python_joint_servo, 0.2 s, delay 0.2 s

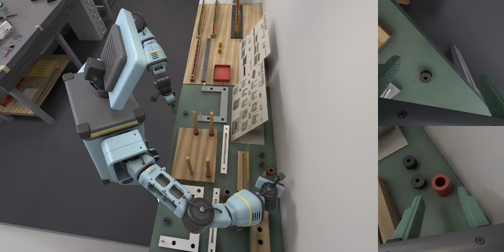R joints 91 73 -98 66 -35 41 -72, 557 -545 78, 61 41 -68, 56 -83 0, 47. L joints 134 20 -123 129 -81 56 -81, 311 80 132, 0 0 -100, -1 100 0, 110. Torso joints 486. Base. Camera 141 -664 1084, 18 50 -85, 88 -47 -9
right.servo_j([1.582, 1.272, -1.717, 1.145, -0.619, 0.711, -1.265])
right.gripper.move(0.047)
left.servo_j([2.330, 0.346, -2.150, 2.253, -1.415, 0.985, -1.414])
left.gripper.move(0.110)
torso.move(0.486)
base.move(0.000, 0.000, 0.000)

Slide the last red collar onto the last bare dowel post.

right.servo_j([1.504, 1.144, -1.690, 1.029, -0.573, 0.661, -1.309])
